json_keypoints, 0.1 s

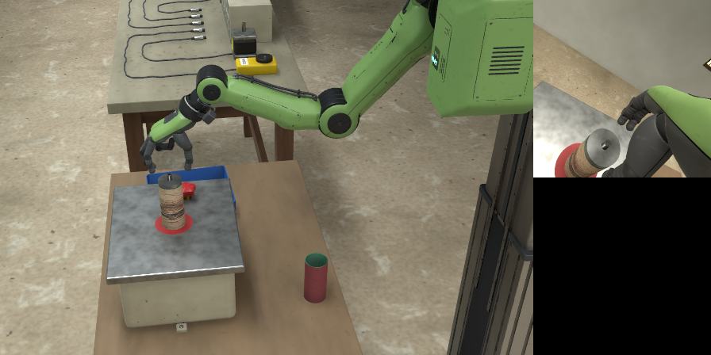R 658 -183 344, 0 -1 -100, 100 -7 0, 65, tips 15 7 124, 24 86 125, 7 87 126, -10 40 66. Base. Camera 556 1153 1170, -7 -84 -55, -100 9 0
{"arm": {"points": [658.2, -181.9, 463.9, 615.4, -179.6, 344.1, 699.8, -185.6, 343.8], "thumb": [15.2, 7.0, 124.5], "index": [23.7, 86.4, 125.3], "middle": [6.6, 86.8, 125.7], "ring": [-9.8, 39.8, 66.3]}, "base": [0.0, 0.0, 0.000]}

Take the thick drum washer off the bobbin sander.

{"arm": {"points": [661.0, -171.3, 440.8, 618.5, -170.0, 320.9, 703.0, -173.8, 320.8], "thumb": [15.2, 7.1, 124.5], "index": [23.7, 86.6, 125.3], "middle": [6.7, 86.9, 125.7], "ring": [-9.9, 39.7, 66.3]}}
